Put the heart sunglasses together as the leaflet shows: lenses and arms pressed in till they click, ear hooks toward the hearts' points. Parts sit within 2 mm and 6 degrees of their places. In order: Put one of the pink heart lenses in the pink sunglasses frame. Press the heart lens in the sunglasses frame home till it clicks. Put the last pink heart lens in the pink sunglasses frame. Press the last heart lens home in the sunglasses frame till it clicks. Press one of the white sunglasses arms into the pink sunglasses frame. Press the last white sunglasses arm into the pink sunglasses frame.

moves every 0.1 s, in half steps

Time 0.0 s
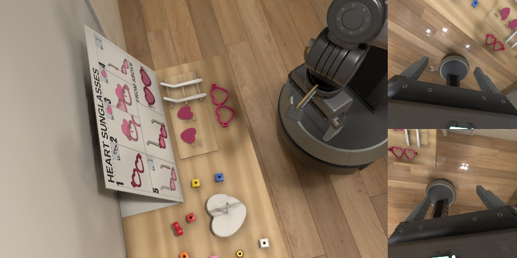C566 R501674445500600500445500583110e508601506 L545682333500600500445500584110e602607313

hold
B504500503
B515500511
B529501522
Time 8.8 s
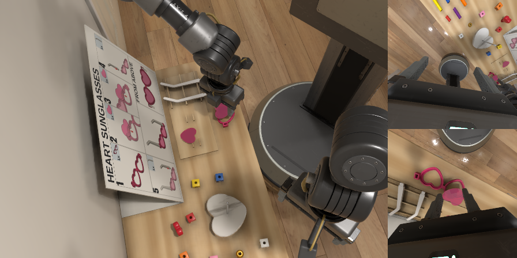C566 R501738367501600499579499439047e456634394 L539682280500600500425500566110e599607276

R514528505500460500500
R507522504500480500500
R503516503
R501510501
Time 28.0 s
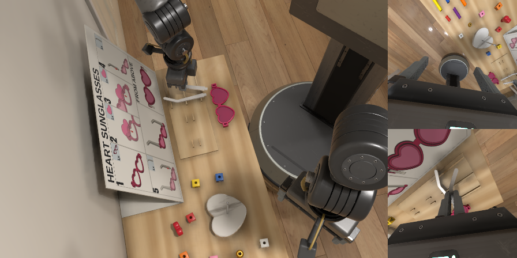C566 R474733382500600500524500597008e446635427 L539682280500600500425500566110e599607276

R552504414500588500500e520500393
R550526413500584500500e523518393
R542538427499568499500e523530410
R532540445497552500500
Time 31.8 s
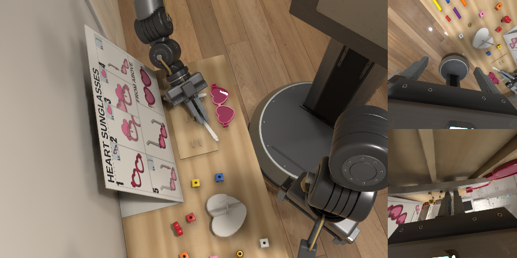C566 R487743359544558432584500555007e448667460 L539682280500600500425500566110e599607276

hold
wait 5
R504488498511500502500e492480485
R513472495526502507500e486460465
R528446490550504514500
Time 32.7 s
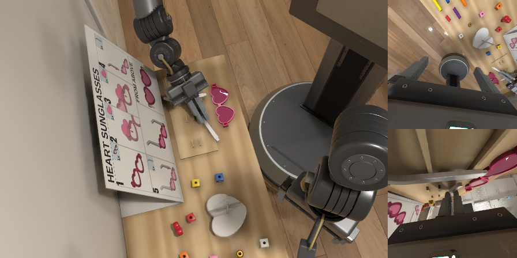C566 R488740359543564436584497554007e447664457 L539682280500600500425500566110e599607276

R539426487571506517500
R543416485584510523500
R539422487588514529500e527350264
R536434490589518536500
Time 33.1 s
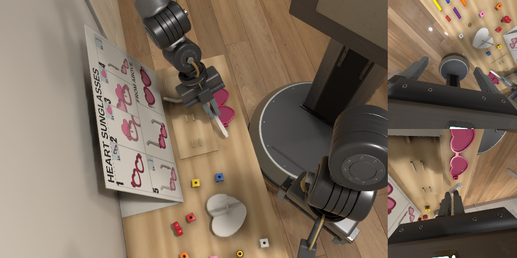C566 R496725357529593476589483543007e446641423 L539682280500600500425500566110e599607276

R532448494587518539500
R531468496582516543500e634418278
R525486499581512545500e663440294
R518506501570506540500e667470328
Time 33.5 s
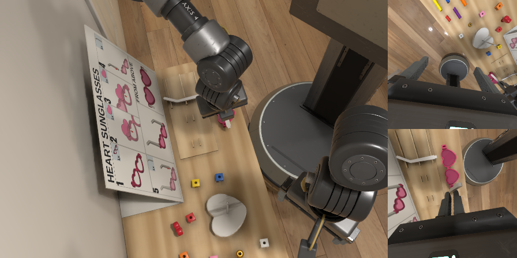C566 R501718356505597523596489526007e470622379 L539682280500600500425500566110e599607276

R513520498557500533500e657500362
R506524500536496520500e614510412
R501520501517498511500e565512453
R500514503e523508483
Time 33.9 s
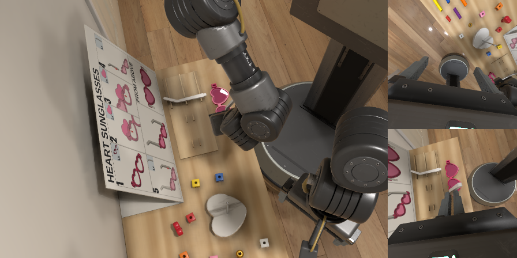C566 R504722356487582556597500524007e493622359 L539682279500600500425500566110e599607276

R500510503501500501500
hold
hold
R500500500
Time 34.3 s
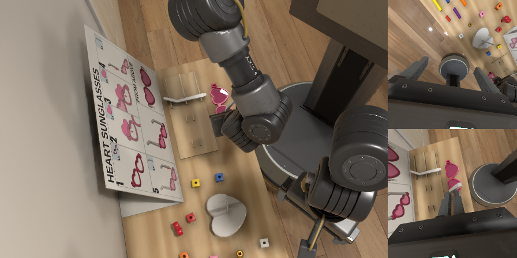C566 R504724356486581557597500524007e495623358 L539682280500600500425500566110e599607276

hold
hold
R499500499
R496502499
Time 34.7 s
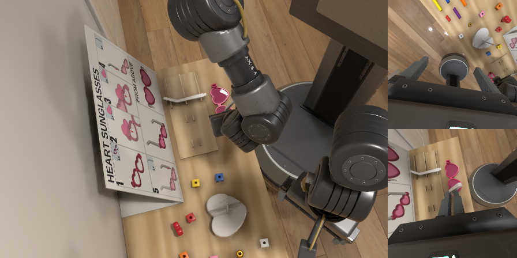C566 R503724356486581557597500524007e494623358 L539682280500600500425500566110e599607276

R496504499
R496508499
R499510499
R500512500
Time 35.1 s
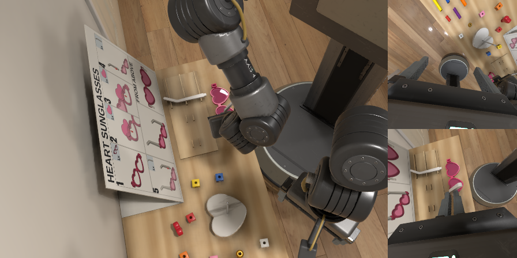C566 R503725356486581557597500523007e494625358 L539682280500600500425500566110e599607276

R500512500
R500512500
R500500500
hold
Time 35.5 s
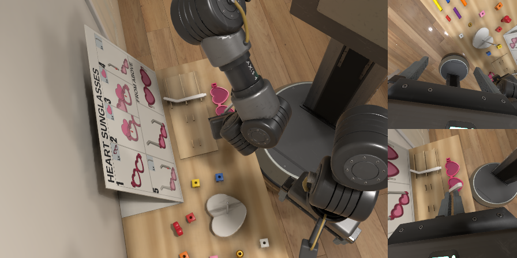C566 R503725355486581557597500524007e495625357 L539682280500600500425500566110e599607276

hold
hold
hold
hold
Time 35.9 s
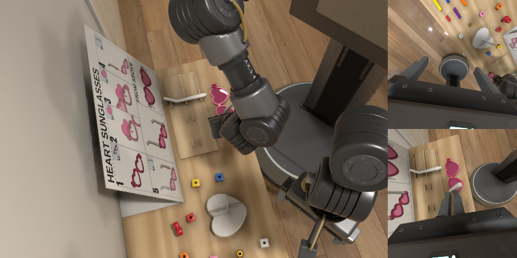C566 R503725355486581557597500523007e494625358 L539682280500600500425500566110e599607276

hold
R499504501
R499506501
R499508501
R499512501
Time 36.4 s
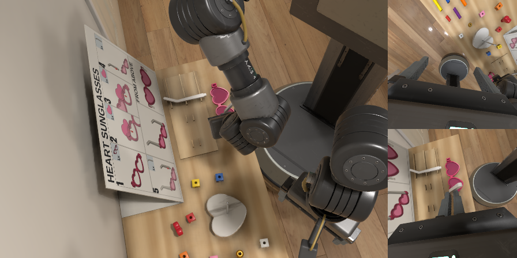C566 R503726355486581557597500523007e494625358 L539682280500600500425500566110e599607276

R499514501
R499500499500500500500
R499500501
R499502501
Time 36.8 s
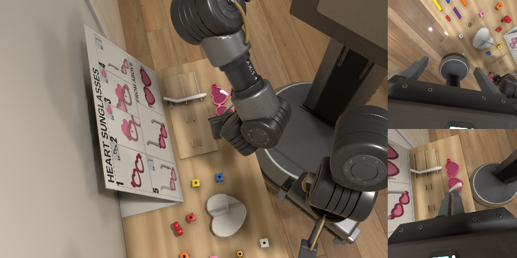C566 R503725355486581557597500523007e495625358 L539682280500600500425500566110e599608276

hold
hold
hold
hold
R500504503
